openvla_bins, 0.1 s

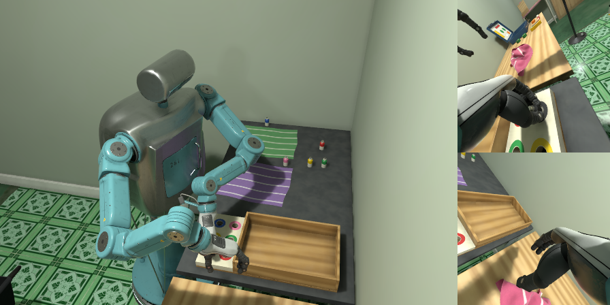R -10 317 1040, 4 81 58, 100 -6 3, 65, tips 15 7 125, 21 87 125, 4 87 125. L -72 333 1303, 3 81 58, -17 -57 81, 14, tips 15 -33 124, 21 -60 125, 4 -64 125. Base. Camera 1072, -4 -81 -58

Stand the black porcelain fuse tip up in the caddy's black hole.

128 128 128 128 128 128 173 128 128 128 128 128 128 128 128 128 128 128 128 128 128 128 0 128 132 129 128 126 129 128 126 129 128 128 128
